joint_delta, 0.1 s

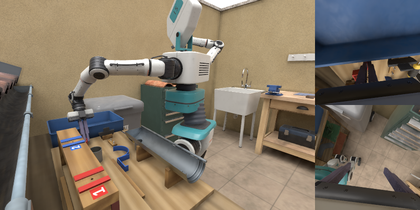R joints 21 126 11 119 -43 100 -150, 261 -355 422, 0 0 -100, 0 -100 0, 128. L joints 93 50 -132 64 108 -84 173, 400 489 43, -45 12 -88, -26 -96 0, 5. Torso joints 370. Base. Camera -367 907 438, 55 -80 -24, -82 -57 1

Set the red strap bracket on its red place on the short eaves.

R501501501500501501500500 L561530482548502482489495 B500500500
